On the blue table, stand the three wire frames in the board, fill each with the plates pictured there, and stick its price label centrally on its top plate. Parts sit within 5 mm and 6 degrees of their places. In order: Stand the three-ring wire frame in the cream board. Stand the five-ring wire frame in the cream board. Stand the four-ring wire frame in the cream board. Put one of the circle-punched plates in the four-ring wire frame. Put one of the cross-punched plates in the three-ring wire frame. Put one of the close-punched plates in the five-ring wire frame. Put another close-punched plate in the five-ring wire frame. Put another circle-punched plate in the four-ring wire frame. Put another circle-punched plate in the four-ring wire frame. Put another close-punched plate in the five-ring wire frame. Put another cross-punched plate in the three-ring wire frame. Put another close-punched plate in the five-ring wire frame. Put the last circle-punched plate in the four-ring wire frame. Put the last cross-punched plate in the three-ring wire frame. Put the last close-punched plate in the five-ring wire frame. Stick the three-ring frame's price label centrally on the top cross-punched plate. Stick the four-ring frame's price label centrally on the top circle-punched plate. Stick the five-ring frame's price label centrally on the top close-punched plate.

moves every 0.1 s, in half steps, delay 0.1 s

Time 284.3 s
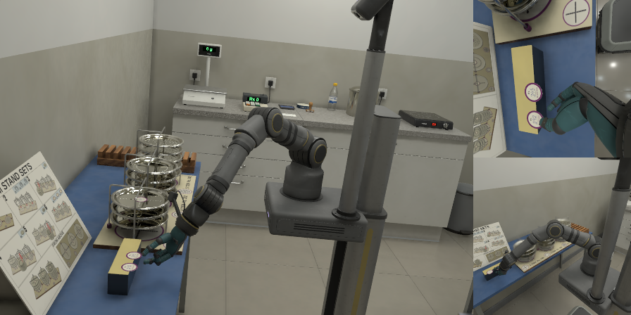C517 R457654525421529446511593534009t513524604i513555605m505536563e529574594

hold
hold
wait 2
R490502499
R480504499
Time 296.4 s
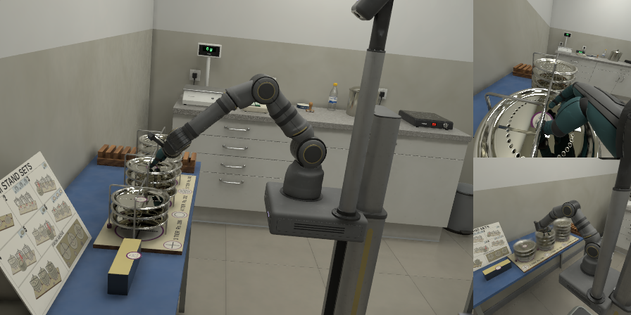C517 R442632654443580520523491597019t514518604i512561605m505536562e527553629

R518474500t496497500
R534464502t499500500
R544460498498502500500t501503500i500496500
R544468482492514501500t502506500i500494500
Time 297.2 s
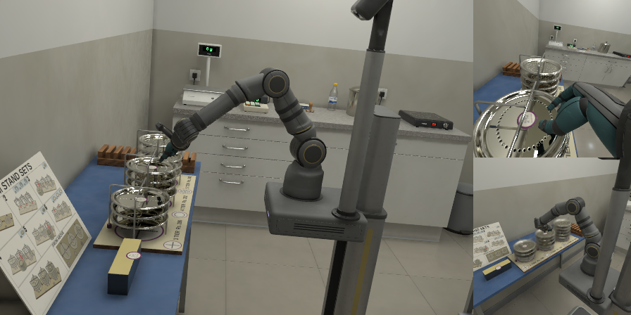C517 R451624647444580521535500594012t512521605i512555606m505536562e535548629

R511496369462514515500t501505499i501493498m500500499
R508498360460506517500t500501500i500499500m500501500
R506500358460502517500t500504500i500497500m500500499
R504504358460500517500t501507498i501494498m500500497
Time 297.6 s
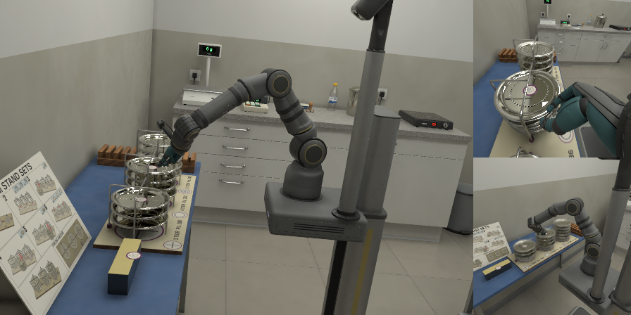C517 R453624625438578509542523588008t513524604i513552605m505537562e536547626

R504510358460500519500t500500501i500503500m500500501
R504516358458500520500i499505501
R506518358458500520500t499496501m500500502
R506518358458498518500
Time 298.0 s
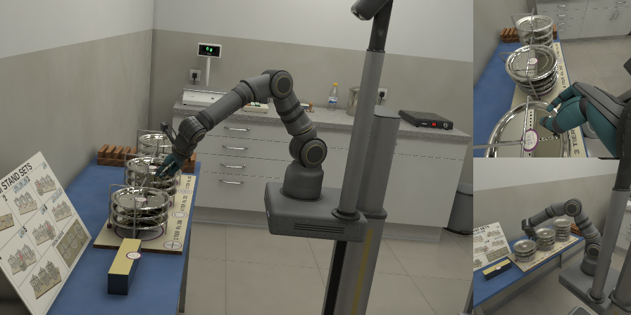C517 R453625602430571493538546580007t513525605i513553605m505537563e536548622

R506518358458498518500e497512464
R506520358458498520500
R506524360458498520500
R509538366458496520500
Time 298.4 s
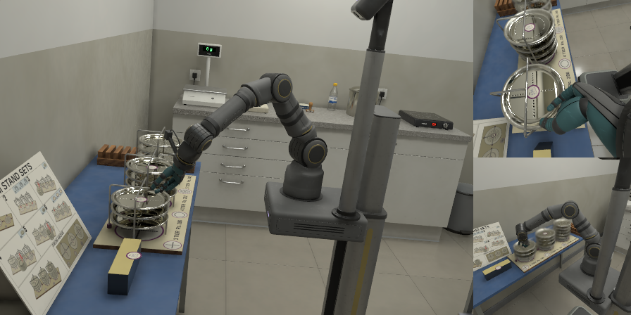C517 R454628578423560477532566568009t513524604i513554605m505537563e536550617

R512554371458492518500
R517574383456488518500
R520588391456484518500
R519600401458480516500
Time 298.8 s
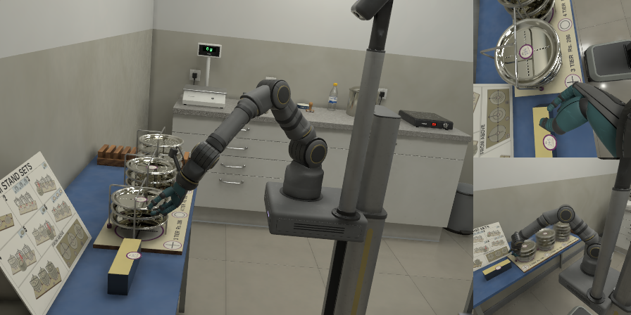C517 R456636557419545462522583551009t513524604i513554605m505537563e534554610

R516604407462480515500
R503594429471484510500
R492576453481490507500
R487546477490494503500
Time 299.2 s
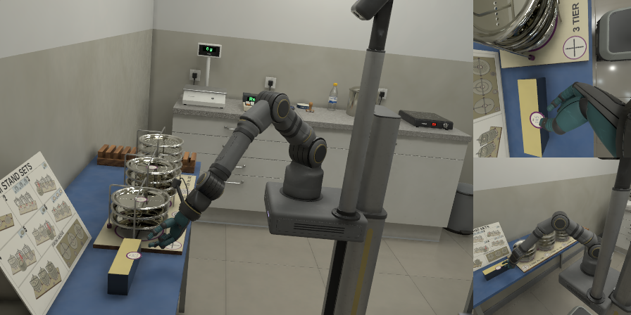C517 R458652541421530447511593535009t513524604i513554605m505537563e533562600

hold
hold
hold
hold
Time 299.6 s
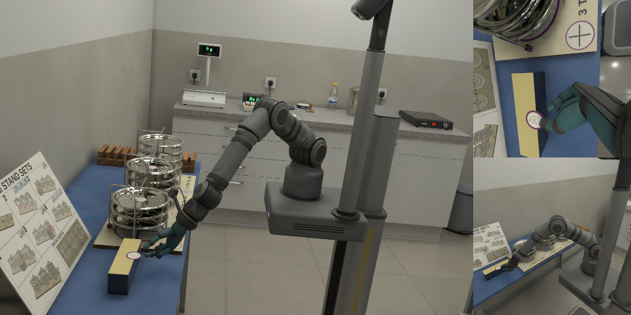C517 R456656539421527445510594533009t513524604i513554605m505537563e533566596

hold
hold
R499498504
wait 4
R490502497
R481506494
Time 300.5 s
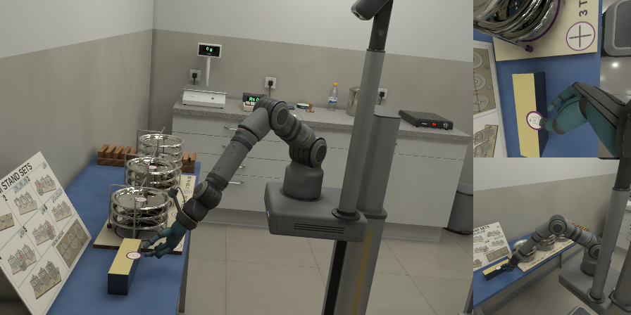C517 R456656540421527445510594533009t513524604i513554605m505537563e533566596

R475506493
R477506495
R484502498
R490500499
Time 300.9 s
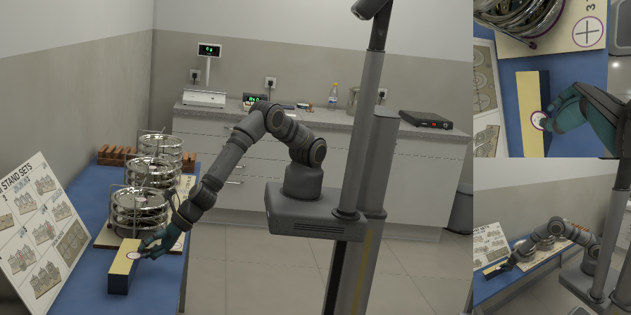C517 R453657538421528445510594533009t513524604i513554605m505537563e530569597

R494500501
hold
hold
Rt500503500i500497500
Rt500505500i500495500
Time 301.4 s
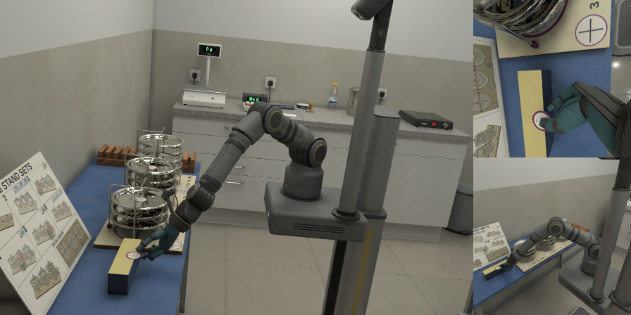C517 R452657538421528445510594533009t513524604i513554605m505537563e529570597

Rt500505500
Rt500504500i501495500
Rt500504500i501495500
Rt500504500i501495500
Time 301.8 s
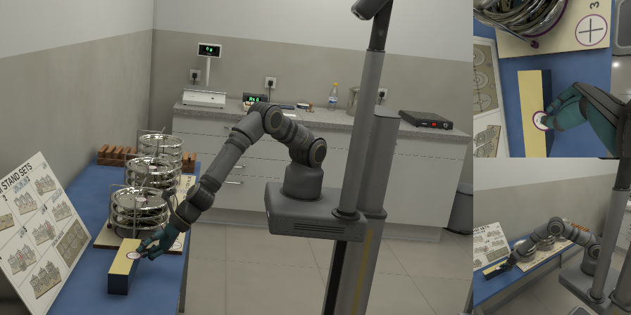C517 R452657538421528445510594533001t513529604i513549606m505537563e529570597

Rt500504500i501494499
Rt500504500
Rt500504500
Rt500502499i500496499
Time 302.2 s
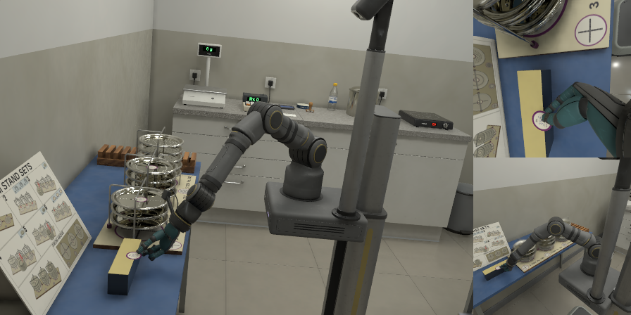C517 R452657538421528445510594533000t513533605i514545606m505537563e529570597

Rt500506497i501492497m500500498
Rt501508496i502490496m500500497
Rt501507498i502492497
Rt500503499i500496499m500500497
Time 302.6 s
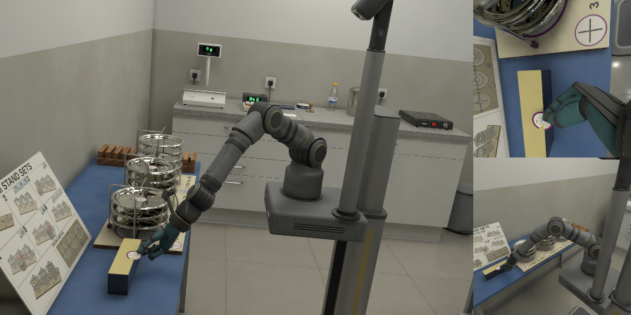C517 R452657538421528445510594533000t513534604i514543605m505537561e529570597

Rt500504499i500495498
R498498502t501506498i501493497m500500497
R498494502t500505498i501494498
R498486500504500499500t500504499i501496499m500500497
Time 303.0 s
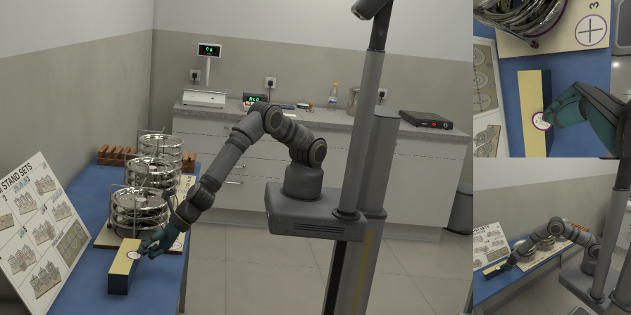C517 R452657538421527445510594533000t513534604i514543605m505537558e529570597

R498478500512500496500t500503499
R498464500521500493500t500504499i501494498
R500448500531500490500t500505498i501493497
R506434513537502487500t501504499i501495498
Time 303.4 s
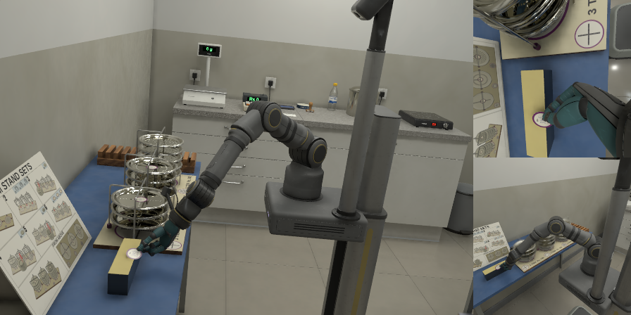C517 R451654538422531446511592537000t513534604i514544605m505537555e528569599

R511424539540506485500t501503499i501497499
R513418569540512485500t501505498i501496498
R513414597538516485500t501506498i501494498
R513416613534518485500t501506498i501493497m500501499
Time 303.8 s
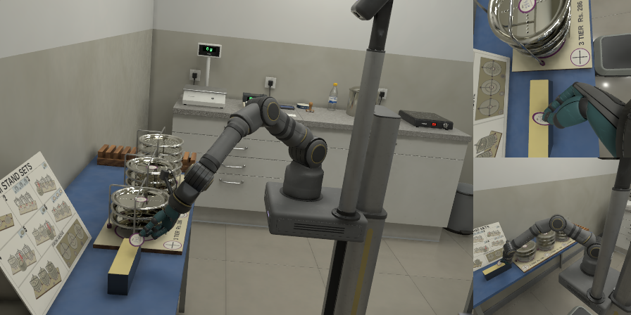C517 R453644543423547456519581555000t513534604i515543605m505537555e527566603

R512420623533518488500t501507498i501492497
R509430630527516488500t501508497i501491496m500501499e530442547
R506444638519512493500t501509497m500500499
R503458645511508494500
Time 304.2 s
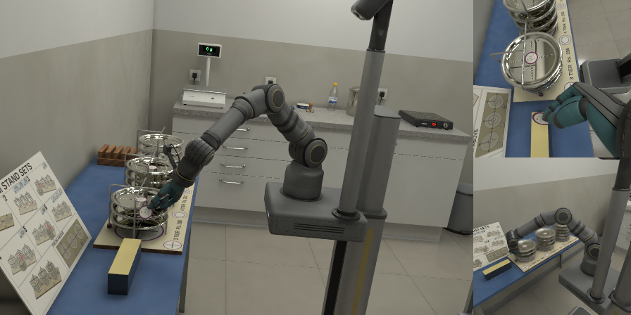C517 R455631562424559473529568567000t513534604i515543605m505538554e531557610

R499468651
R497474652
R497478652
R499478651t502507497i501492497
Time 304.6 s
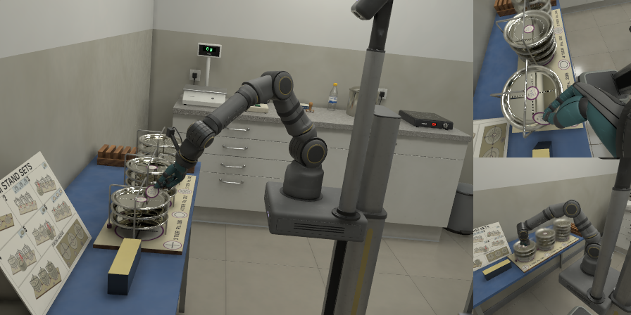C517 R455625585424562478533565569000t513535604i515543605m505538553e537547621

R499478649t501504499i500496499
R499478649t501502499i500497499m500500501
R499478649m500500502
R499480649
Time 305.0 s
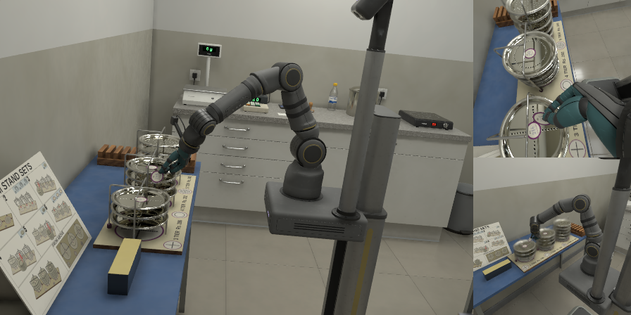C517 R455622609424562478533564569000t513534604i514543605m505538553e545542630

R497478650t501504499m500500502
R497478650
R497478650
R499478649
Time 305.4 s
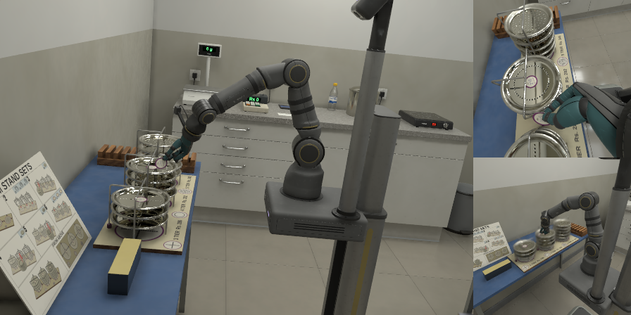C517 R454619632425562478533564569000t513534604i514543605m505537556e551539635

R499478649
R499478649
R497478650
R497482650
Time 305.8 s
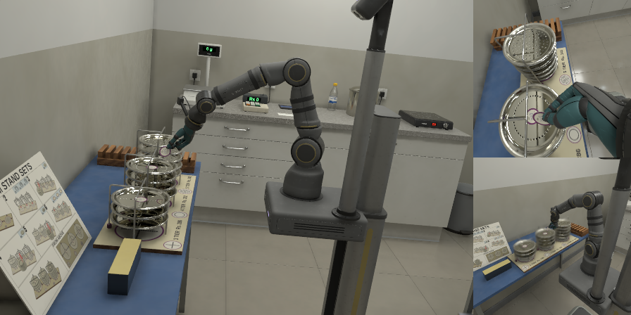C517 R454615656425562478533564569000t513534604i514543605m505537556e553538640

R497484650
R499490649i500496499
R499494651
R495500650e487530588
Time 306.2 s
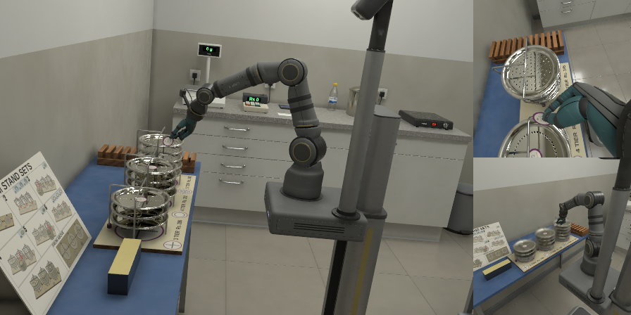C517 R454613680425562479533564569000t513534604i514544605m505537556e551540647

R489504647e485542599
R483510631i501495498e486548597
R482510607t502506498i501494497m500500499e486548582
R485510572i501493497m500500498e489538558
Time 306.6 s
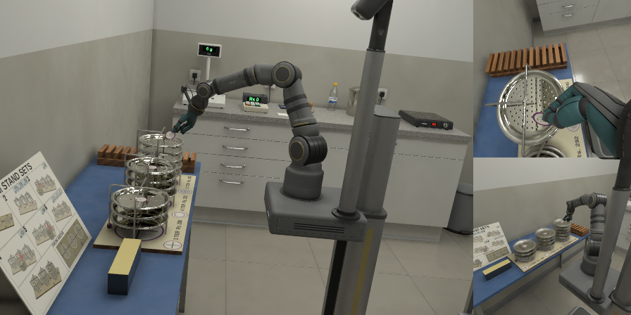C517 R453613703425563478534564569000t513534604i514543605m505537556e549546662

R491506539t502508497i501493497
Rt502509497i502492497m500500498
Rt501505498i501495498
Rt501503499i500497499m500500501
